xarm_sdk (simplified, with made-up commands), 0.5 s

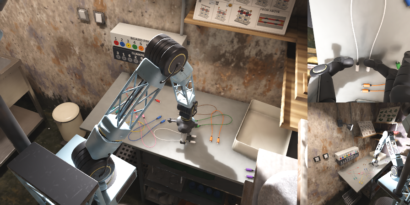R 586 -164 41, 4 0 -100, 95 30 4, 25, tips 0 -25 157, 30 125 157, 0 23 160, -30 125 157. Base. Camera -249 -486 1239, 59 37 -72, 52 -85 -2
arm.set_servo_cartesian([586.3, -163.6, 40.5, 177.9, 0.8, 107.2])
arm.set_gripper_position(138)
arm.move_thumb(0.0, -25.1, 157.4)
arm.move_index(30.3, 124.5, 157.1)
arm.move_middle(0.0, 23.0, 160.2)
arm.move_ring(-30.3, 124.7, 157.0)
base.move(0.0, 0.0, 0.0)

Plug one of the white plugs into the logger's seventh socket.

arm.set_servo_cartesian([598.1, -199.9, 4.4, 177.8, 0.3, 107.5])
arm.set_gripper_position(139)
arm.move_thumb(0.0, -24.4, 157.2)
arm.move_index(30.3, 125.0, 156.8)
arm.move_middle(0.0, 23.2, 160.3)
arm.move_ring(-30.3, 125.0, 156.9)
base.move(0.1, 0.0, 0.0)
